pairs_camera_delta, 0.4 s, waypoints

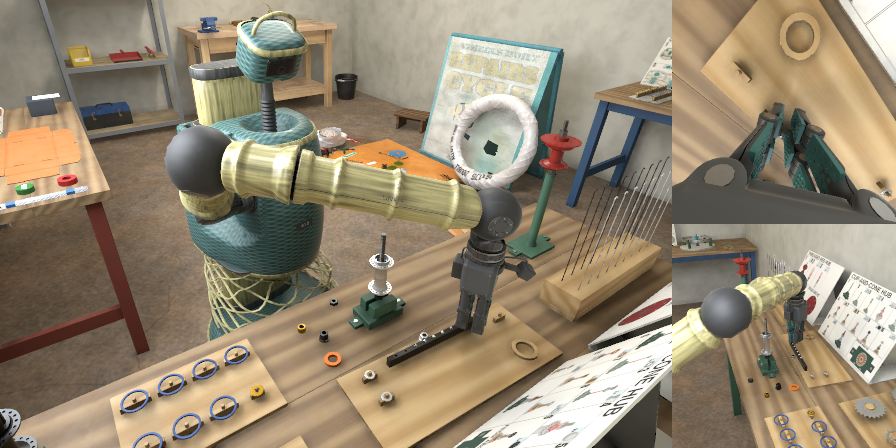R 260 181 801, 2 86 51, -49 46 -75, 13. Base. Camera 622, 0 -85 -52

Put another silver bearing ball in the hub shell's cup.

position x=+0 y=+6 z=+3 | base forward=+0 left=+0 turn_left=+0.0
